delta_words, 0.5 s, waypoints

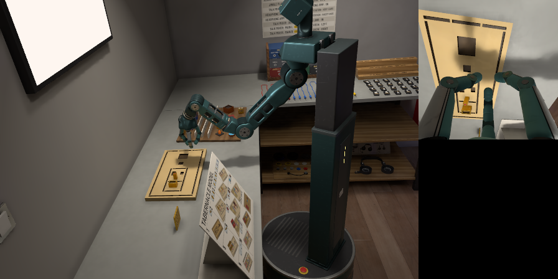R -190 868 1543, 1 100 -1, 87 -2 -50, 28, tips 0 -22 153, 19 11 152, -19 11 152. Base. Camera 992, -6 48 87, 99 11 0

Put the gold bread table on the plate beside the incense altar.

R right 90 up 5 away 174 tipaway 1 cw 30 tipright 1i500500500m500500500 B500500500
